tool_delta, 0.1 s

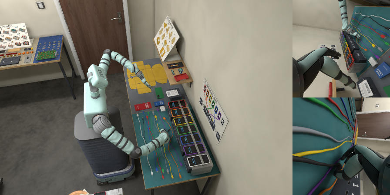R 128 1629 1029, 56 74 37, -56 0 83, 10, tips 15 23 91, 14 55 92, 5 36 62. L -27 1360 1371, 59 81 7, -36 17 92, 81, tips 13 10 103, 18 -89 104, 3 -90 105. Base. Camera 1635, -3 75 67, 100 3 0

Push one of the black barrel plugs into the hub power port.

R493502498498500498501t500500500i500500500m500500500 L500500500 B500500500
